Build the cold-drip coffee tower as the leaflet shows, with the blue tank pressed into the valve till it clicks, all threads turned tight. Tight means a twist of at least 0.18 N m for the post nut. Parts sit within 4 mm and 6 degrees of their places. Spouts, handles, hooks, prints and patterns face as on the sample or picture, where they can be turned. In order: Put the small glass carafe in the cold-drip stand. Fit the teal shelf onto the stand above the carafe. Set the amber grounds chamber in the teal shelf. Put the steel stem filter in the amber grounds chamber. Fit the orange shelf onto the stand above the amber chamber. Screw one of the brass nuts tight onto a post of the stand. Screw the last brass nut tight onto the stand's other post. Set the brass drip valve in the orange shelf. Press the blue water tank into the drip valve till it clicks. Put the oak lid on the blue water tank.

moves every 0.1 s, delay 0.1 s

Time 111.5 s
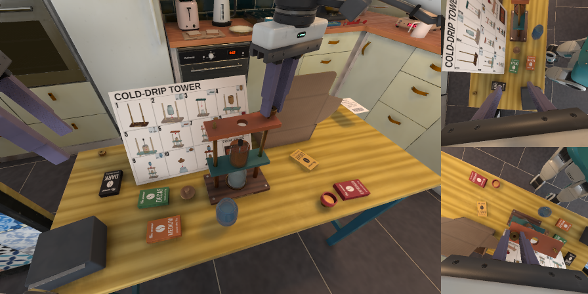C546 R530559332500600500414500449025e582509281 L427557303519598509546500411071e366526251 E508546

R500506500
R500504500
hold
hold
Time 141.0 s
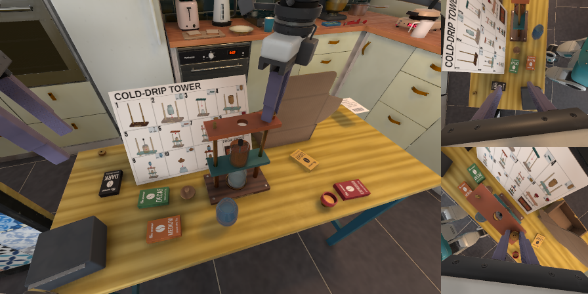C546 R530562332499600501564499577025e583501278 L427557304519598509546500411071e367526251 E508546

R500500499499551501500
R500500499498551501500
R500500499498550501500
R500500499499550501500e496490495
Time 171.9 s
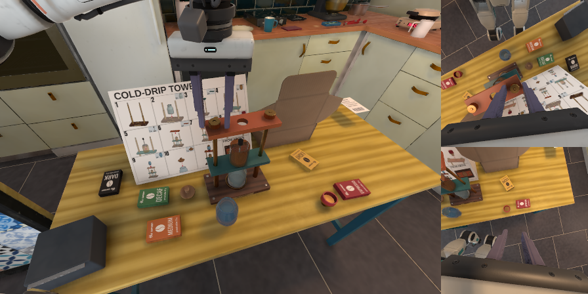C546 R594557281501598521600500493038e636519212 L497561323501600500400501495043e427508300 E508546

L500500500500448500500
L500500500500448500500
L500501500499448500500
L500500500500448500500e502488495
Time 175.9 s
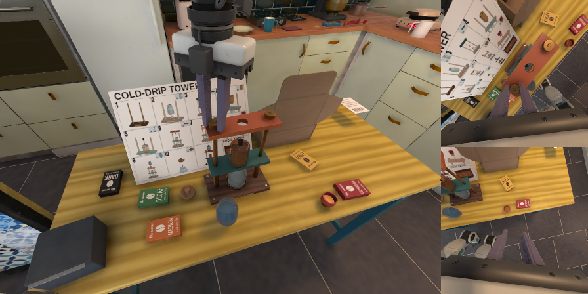C546 R594557281501598521600500493038e636519212 L497562323500600499582500443026e428496294 E508546

L501500500499552499500
L501500500499552499500
L501501500499552498500e498508504
L501501500499553498500
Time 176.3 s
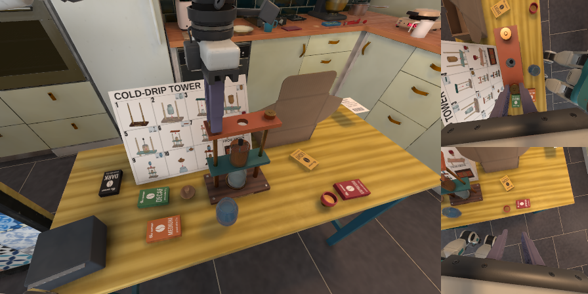C546 R594557281501598521600500493038e636519212 L497561323499600499518499402026e428501297 E508546

L501501500500553499500
L501501500500552499500
L501501500500552499500
L501501500500552499500
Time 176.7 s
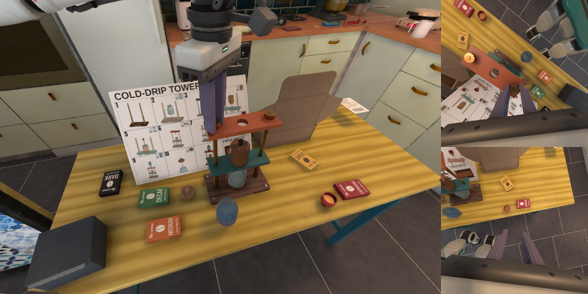C546 R594558281501598521600500493038e636519212 L497562323500600499442499418026e427505298 E508546

L501501500500552499500e501505502
L501501500500552499500
L501501500500552499500
L501501500500552499500
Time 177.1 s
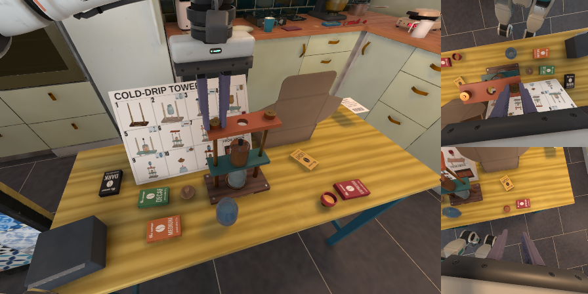C546 R594557281501598521600500493038e636519212 L497562323500600499401500484026e427508300 E508546

L501501500500553499500
L501501500499549499500
L500501500499530499500
L500501500500511499500
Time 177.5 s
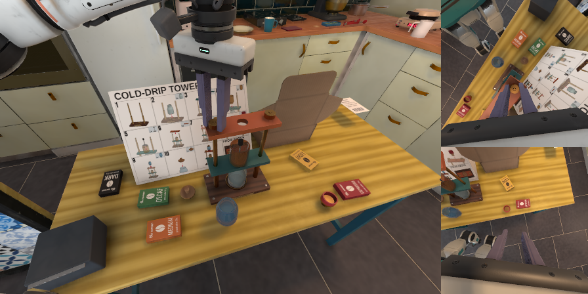C546 R594557281501598521600500493038e636519212 L497562323499600499418500557026e428512301 E508546

hold
hold
L500500500499499500517
L500500500499498500500
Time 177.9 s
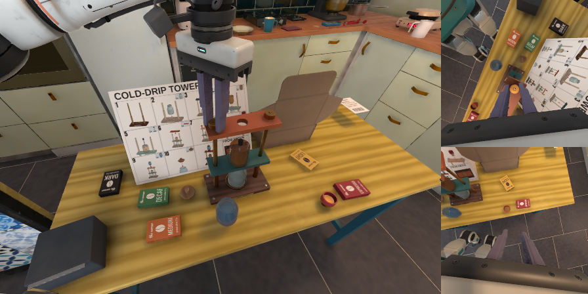C546 R594557281501598521600500493038e636519212 L497562323500600499424501565026e428512301 E508546

hold
L500500500500495499500
L501500500500477500500
L500500500500457500500e498491497
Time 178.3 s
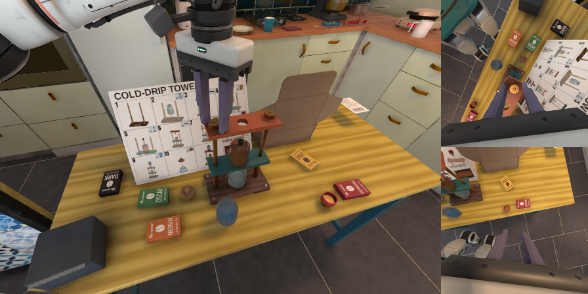C546 R594557281501598521600500493038e636519212 L497562323500600498421501562043e428512301 E508546

L500500500500448500500
L500500500500447501500
L500500500500447501500
L500499500500447500500
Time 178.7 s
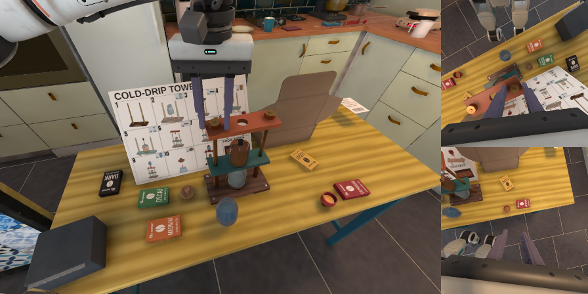C546 R594557281501598521600500493038e636519212 L497562323500600499400500495043e427509300 E508546

L500500500500447500500e498490496
L500500500500446501500
L500500500500446501500
L500500500500447500500
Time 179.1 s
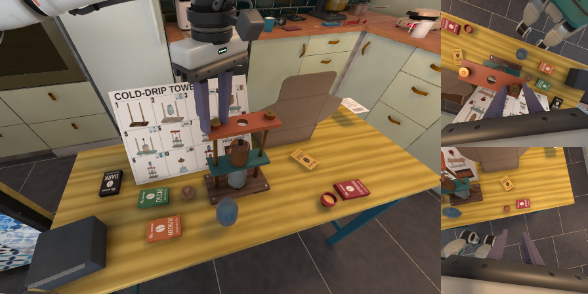C546 R594557281501598521600500493038e636519212 L497562323500600499435499424043e427505298 E508546

L500500500500447500500
L500499500500447500500e501488495
L500499500500447501500
L500500500500447501500
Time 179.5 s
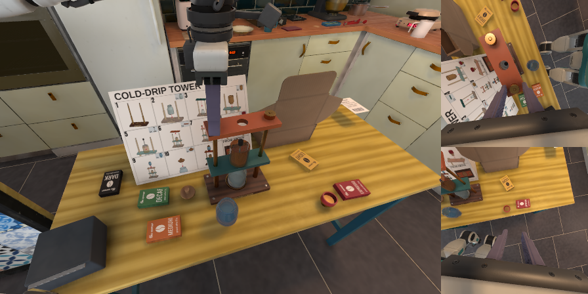C546 R594558281501598521600500493038e636519212 L497562323500600499510499400043e427501297 E508546

L500501500500447501500
L500500500501447500500
L500499500501447500500e502487493
L500499500500447501500
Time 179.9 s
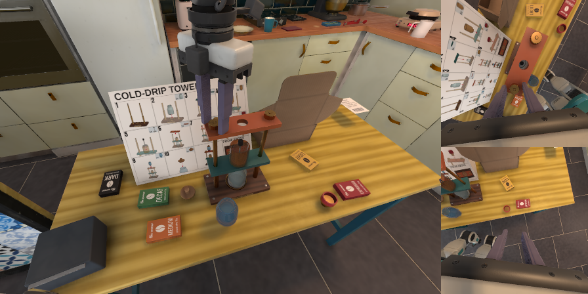C546 R594558281501598521600500493038e636519212 L497562323500600499579500438043e428497295 E508546

L500500500500447501500
L500500500500447500500
L500500500500447500500e504487492
L500500500500447501500
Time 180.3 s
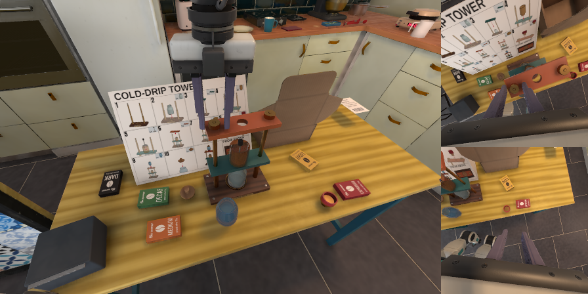C546 R594558281501598521600500493038e636519212 L497562323500600499599501514043e429492292 E508546

L500500500500446501500
L500500500500450501500
L500500500500469500500
hold
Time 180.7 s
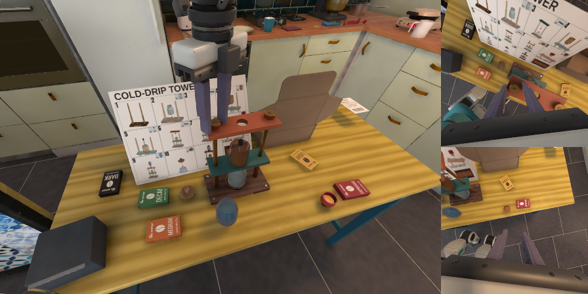C546 R594557281501598521600500493038e636519212 L497562323499600499560502580043e432486288 E508546

hold
hold
L500499500500501500475
hold
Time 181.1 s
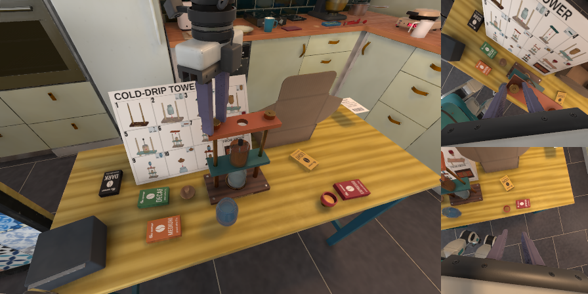C546 R594557281501598521600500493038e636519212 L497562323500600498552501585043e432486288 E508546

L500500500500501500500
L500500500500505500500
L500500500500523500500
L500500500500542500500
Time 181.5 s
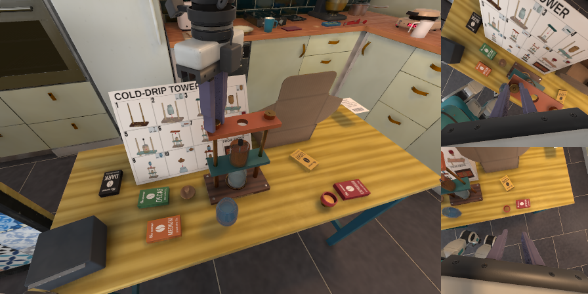C546 R594557281501598521600500493038e636519212 L497562323500600499559501581025e432486288 E508546

L500500500500550499500
L500500500499552499490e496510506
L500501500499552499500
L500501500500552499500
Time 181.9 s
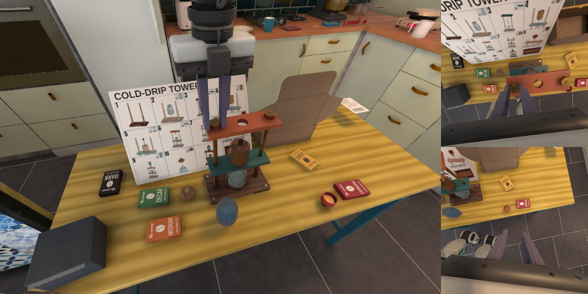C546 R594557281501598521600500493038e636519212 L497561323499600499598501519025e430490291 E508546

L500501500500552499500
L501501500500552499500
L501501500499551499500
L501501500499551499500e497510505
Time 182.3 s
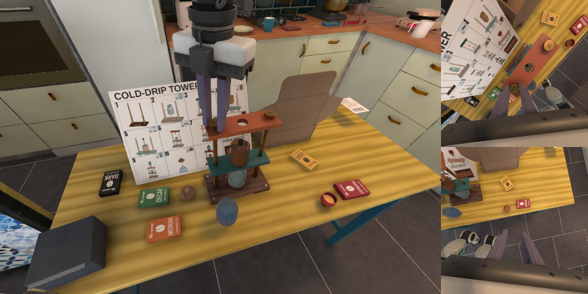C546 R594557281501598521600500493038e636519212 L497562323499600499583500444025e429496294 E508546

L501501500499552498500
L501501500499552498500
L501501500499552498500
L501501500499552499500
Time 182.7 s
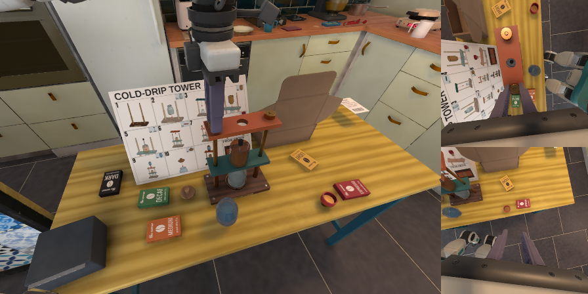C546 R594557281501598521600500493038e636519212 L497562323499600499519500402025e428500297 E508546

L501501500499552499500e499508503
L501501500499552499500
L501501500499552499500
L501501500499552499500
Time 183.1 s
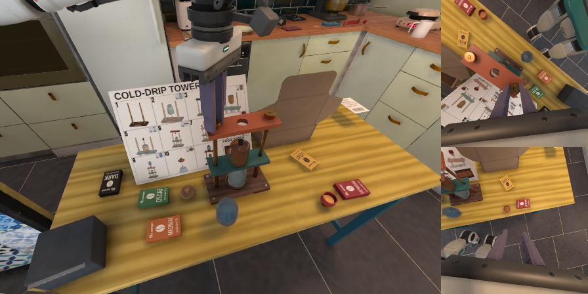C546 R594557281501598521600500493038e636519212 L497562323499600500444499417025e427504298 E508546

L501501500499552499500
L501501500499550499500e501506503
L501501500499542499500
L501501500499534500500
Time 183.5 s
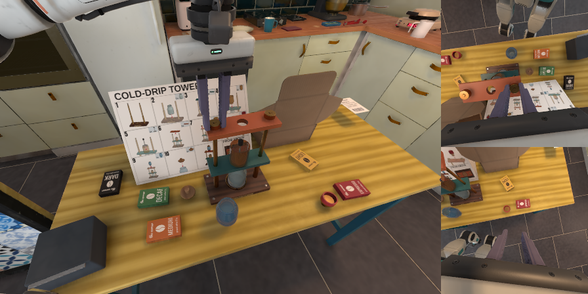C546 R594557281501598521600500493038e636520212 L497562323500600499402500479025e427508300 E508546

L500501500499531500500
L500501500500530500500
L500501500500530499500
L500501499500531499500
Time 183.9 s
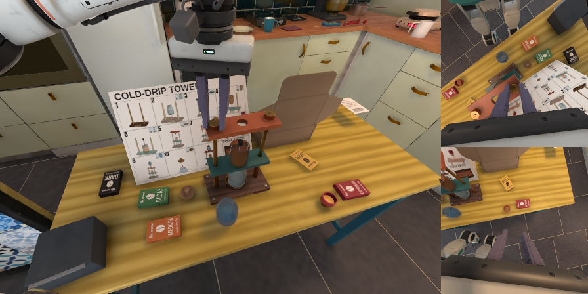C546 R594558281501598521600500493038e636520212 L497562323500600499403500524025e428510301 E508546

L500501499500532500500
L500501500500530500500
L500501500499519500500
hold
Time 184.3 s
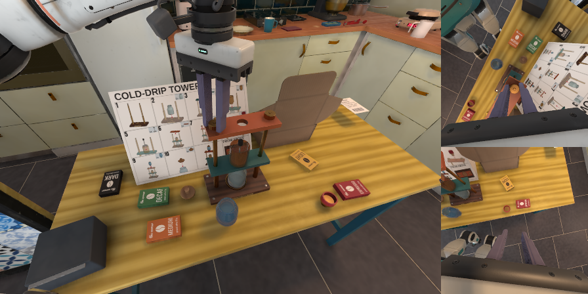C546 R594558281501598521600500493038e636520212 L497562323500600499421501561026e428512301 E508546

L501501500500502500500
hold
L501501500500502499500
L500500500500510499500
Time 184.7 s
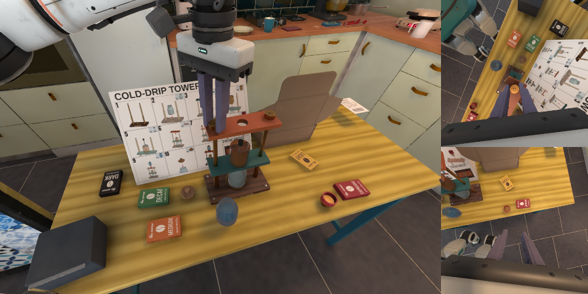C546 R594558281501598521600500493038e636520212 L497562323499600498423501564026e428513301 E508546

L500500500500517499500
L500500500500513499500
hold
hold
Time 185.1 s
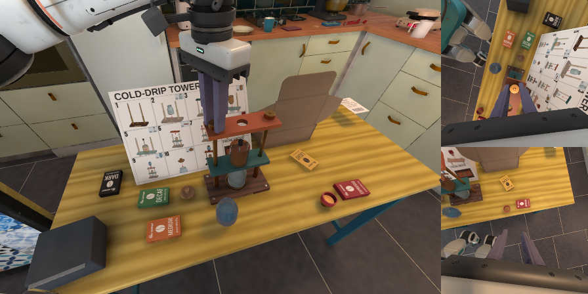C546 R594558281501598521600500493038e636520212 L497562323500600499434501575025e428513302 E508546

R499506504499502500527 L500500500500502500513
R497514508498503500500
R494524513497506500500
R492532518497508501500
